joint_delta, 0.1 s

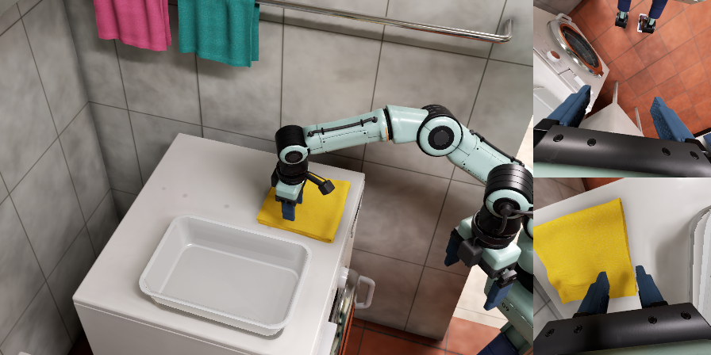R joints 32 33 11 55 -28 81 27, 395 -502 82, -9 -8 -99, 74 66 -12, 43. L joints -50 22 -1 74 -19 93 48, 292 -54 279, 0 0 -100, 0 100 0, 94. Torso joints 291. Camera 906 341 1159, -33 -63 -71, -89 46 1

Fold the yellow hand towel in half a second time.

R504501500512500487499500
